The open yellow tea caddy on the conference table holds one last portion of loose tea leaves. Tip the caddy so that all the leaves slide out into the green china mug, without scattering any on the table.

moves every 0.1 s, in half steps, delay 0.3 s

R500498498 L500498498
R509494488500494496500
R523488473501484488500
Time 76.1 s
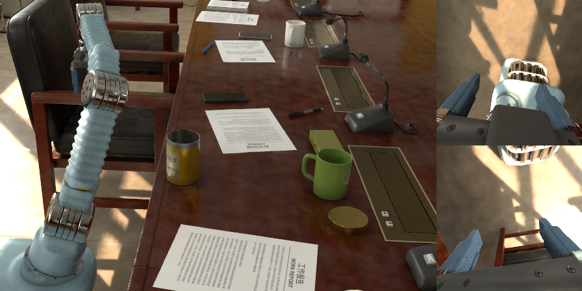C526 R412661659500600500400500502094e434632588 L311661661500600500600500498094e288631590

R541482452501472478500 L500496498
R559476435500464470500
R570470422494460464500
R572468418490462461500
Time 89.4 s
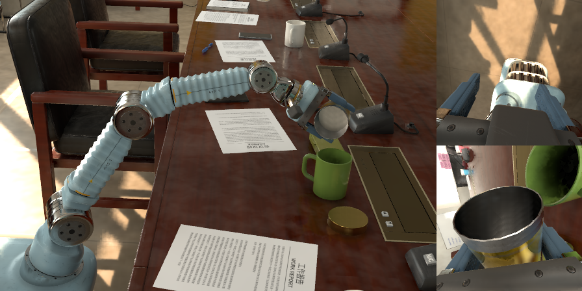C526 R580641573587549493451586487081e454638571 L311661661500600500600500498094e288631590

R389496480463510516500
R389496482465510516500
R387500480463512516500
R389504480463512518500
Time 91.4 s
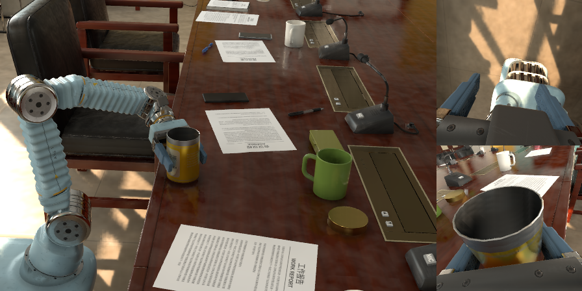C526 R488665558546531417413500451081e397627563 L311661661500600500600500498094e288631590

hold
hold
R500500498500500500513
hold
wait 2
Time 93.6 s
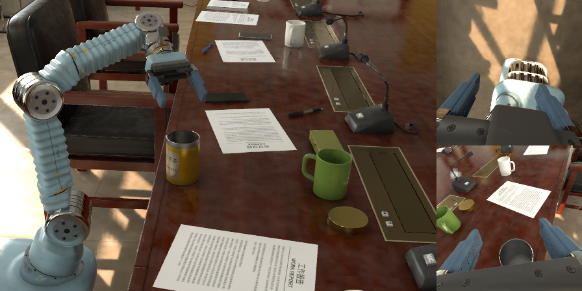C526 R485625563543548423413500451094e399627566 L311661661500600500600500498094e288631590

hold
R502498498
hold
hold
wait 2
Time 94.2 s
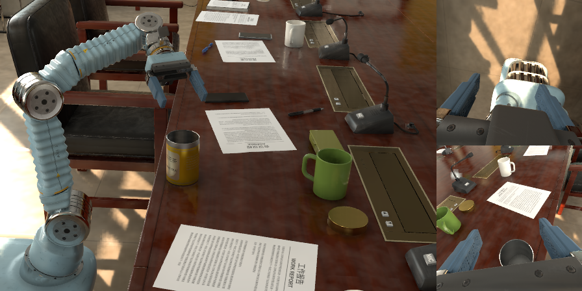C526 R486625563543547423413500451094e399627566 L311661661500600500600500498094e288631590

hold
hold
hold
hold
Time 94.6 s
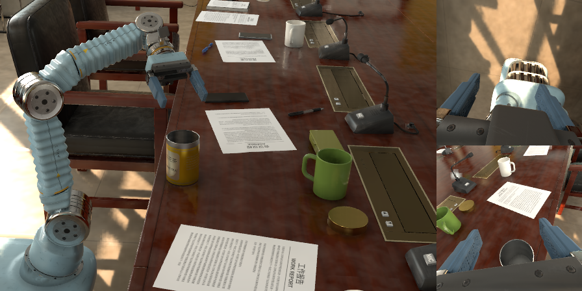C526 R486625563543547423413500451094e399627566 L311661661500600500600500498094e288631590

hold
hold
hold
hold
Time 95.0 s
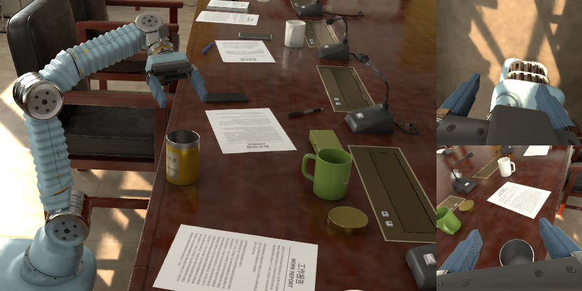C526 R486625563543547423413500451094e399627566 L311661661500600500600500498094e288631590

done
